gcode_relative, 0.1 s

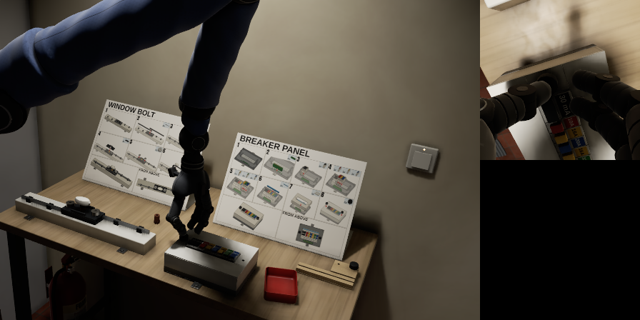R 217 -655 101, 1 0 -100, 62 -79 0, 20, tips 0 -21 176, 15 21 179, -15 22 178. Base. Camera -967 -581 829, 90 -15 -40, -12 -99 9

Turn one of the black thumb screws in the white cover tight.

G91 G1 X0.0 Y0.0 Z0.0 A0.0 B0.0 C0.0 S32.5
M100 (thumb) 0.0 -1.1 0.3
